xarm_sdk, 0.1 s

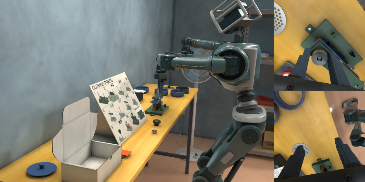R 377 -341 218, 2 14 -99, -99 17 1, 60. L 468 -61 121, 0 0 -100, -53 85 0, 35. Base. Camera 3 1763 544, 32 -92 -22, -94 -33 3
right.set_servo_cartesian([376.8, -341.4, 218.1, 179.7, 8.1, -99.6])
right.set_gripper_position(461)
left.set_servo_cartesian([467.8, -61.0, 120.8, -179.9, 0.2, -148.1])
left.set_gripper_position(268)
base.move(0.0, 0.0, 0.0)

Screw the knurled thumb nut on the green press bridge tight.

left.set_servo_cartesian([467.8, -60.8, 120.7, -179.9, 0.1, -120.0])
